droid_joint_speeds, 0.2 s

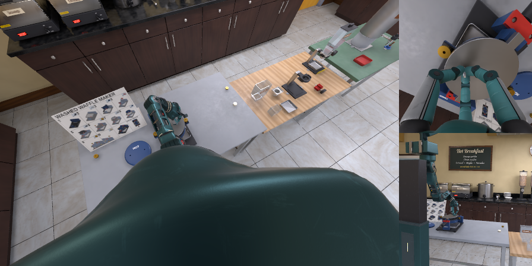R joints -10 29 69 -44 -94 -101, 551 -9 162, -2 -7 -100, -26 96 -7, 0, tips 0 -10 152, 5 3 151, -4 2 151. Torso joints 830. Base. Camera 89 -19 903, 41 -13 -90, -30 -95 0

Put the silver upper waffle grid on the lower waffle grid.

[0.03, 0.03, -0.13, 0.05, 0.08, 0.04, 0.72, -0.005, 0.000, 0.000, 0.007, -0.001, 0.004, 0.000, 0.000, 0.000, 0.000, 0.000, 0.000, 0.00]
